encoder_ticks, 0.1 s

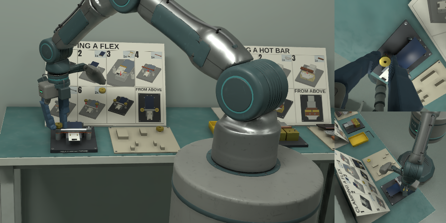R joints -36 61 70 -6 50 -164, 599 381 62, 4 -8 -100, 40 -91 8, 25. Torso joints 286. Camera -1053 498 727, 90 -25 -34, -24 -97 7
1644,2738,2845,1977,2617,180,25,286

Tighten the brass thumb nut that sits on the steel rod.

1643,2740,2839,1982,2633,318,16,286
